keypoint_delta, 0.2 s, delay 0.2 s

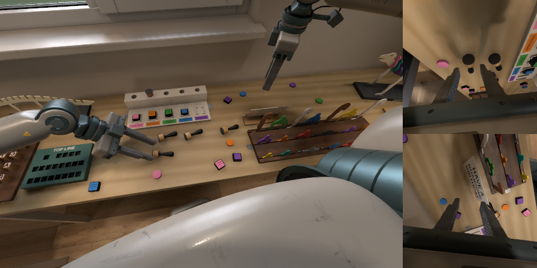R 233 358 439, 1 100 0, -36 0 -93, 50. L -180 496 239, 63 77 3, -4 0 100, 50. Base. Camera 548, 0 85 53, 100 0 0

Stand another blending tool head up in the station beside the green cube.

R500500500 L501529501501500498500499498 B500500500
